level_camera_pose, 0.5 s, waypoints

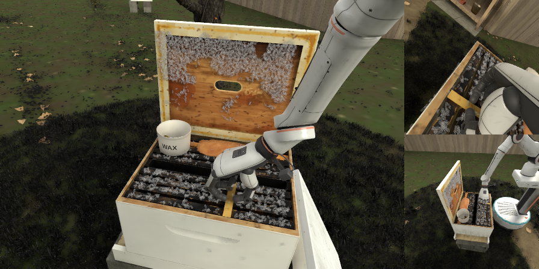R 92 581 541, 1 100 0, -98 1 20, 4, tips 25 46 155, 26 82 157, 9 62 101, -14 58 91, -30 56 82. Camera 1220, 1 55 84, 100 -2 0
R523645385501600500402501520004t500500500i500500500m500500500r500500500l500500500

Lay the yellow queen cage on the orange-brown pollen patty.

R523644386501600500402501520000t500507497i501494497m500500495r499501495l500501496
